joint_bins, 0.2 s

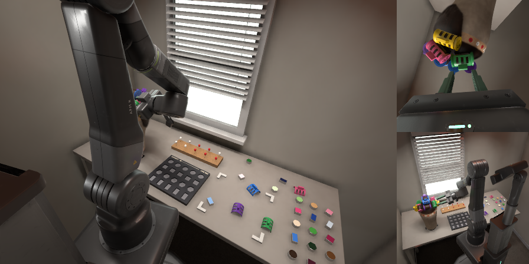R joints 10 12 115 84 71 30, 398 144 333, 36 89 -28, -88 23 -41, 42. Torso joints 433. Base. Camera -203 -259 672, 81 19 -56, 26 -96 6

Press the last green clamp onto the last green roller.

148 117 126 109 143 139 97 128 128 128 128
